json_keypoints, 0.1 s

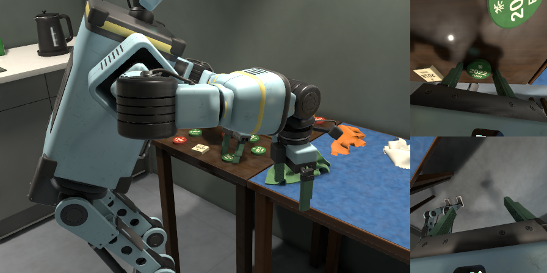R 336 -507 957, 0 0 -100, 0 -100 0, 110. L 371 19 776, -30 -7 -95, 24 -97 0, 68. Base. Camera -29 -1198 1442, 23 88 -42, 96 -27 -4
{"right": {"points": [335.7, -506.8, 1076.6, 335.7, -441.8, 956.6, 335.7, -571.8, 956.6]}, "left": {"points": [407.4, 27.7, 890.0, 381.6, -23.4, 775.8, 360.9, 62.0, 776.1]}, "base": [0.0, 0.0, 0.000]}

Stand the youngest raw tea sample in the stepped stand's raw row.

{"right": {"points": [335.6, -506.9, 1076.7, 335.6, -441.9, 956.7, 335.7, -571.9, 956.7]}, "left": {"points": [407.3, 27.7, 889.1, 378.5, -10.8, 774.8, 364.0, 49.3, 775.0]}}
